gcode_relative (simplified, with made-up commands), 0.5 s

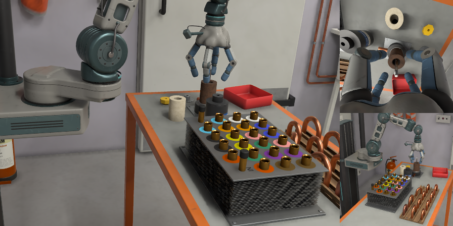R 560 0 137, 0 0 -100, 55 83 0, 74, tips 0 -46 157, 46 0 158, 0 47 157, -46 0 157. Base. Camera 44 -1222 531, 28 88 -38, 96 -28 6

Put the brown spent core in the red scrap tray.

G91 G1 X0.2 Y-0.5 Z-28.3 A0.0 B0.0 C0.0 S57.5
M100 (thumb) 0.0 4.4 0.0
M100 (index) -7.8 0.0 0.0
M100 (middle) 0.0 -6.5 0.0
M100 (ring) 6.5 0.0 0.0
